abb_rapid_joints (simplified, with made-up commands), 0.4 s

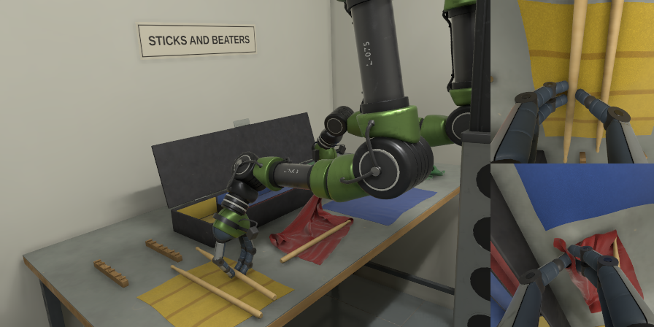R joints -9 -13 110 -14 -59 -158, 443 -187 897, 0 0 -100, -98 17 0, 0, tips 0 -7 145, 12 3 147, -12 2 146. L joints 0 -17 103 -40 -82 -93, 359 293 838, 0 0 -100, 12 99 0, 8, tips 0 12 145, 12 -13 147, -12 -13 147. Torso joints 750. Base. Camera -289 822 1295, 72 -65 -24, -68 -73 -8
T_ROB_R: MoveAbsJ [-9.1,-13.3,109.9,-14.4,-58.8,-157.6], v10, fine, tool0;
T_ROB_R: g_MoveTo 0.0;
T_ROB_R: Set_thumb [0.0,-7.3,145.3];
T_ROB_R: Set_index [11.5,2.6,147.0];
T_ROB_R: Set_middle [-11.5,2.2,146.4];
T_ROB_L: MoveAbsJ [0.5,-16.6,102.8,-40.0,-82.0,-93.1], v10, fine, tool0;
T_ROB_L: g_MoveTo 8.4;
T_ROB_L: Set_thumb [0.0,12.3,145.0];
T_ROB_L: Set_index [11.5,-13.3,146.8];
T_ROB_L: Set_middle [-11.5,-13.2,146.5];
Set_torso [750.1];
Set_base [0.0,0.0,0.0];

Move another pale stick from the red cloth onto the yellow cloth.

T_ROB_R: Set_thumb [0.0,21.5,127.0];
T_ROB_R: Set_index [11.5,-21.6,132.5];
T_ROB_R: Set_middle [-11.5,-20.4,133.0];
T_ROB_L: MoveAbsJ [2.0,-14.2,97.8,-40.1,-83.6,-87.1], v50, fine, tool0;
T_ROB_L: g_MoveTo 0.0;
T_ROB_L: Set_thumb [0.0,-2.7,138.6];
T_ROB_L: Set_index [11.5,-0.5,141.8];
T_ROB_L: Set_middle [-11.5,-1.5,141.8];
Set_base [-0.1,0.0,0.0];
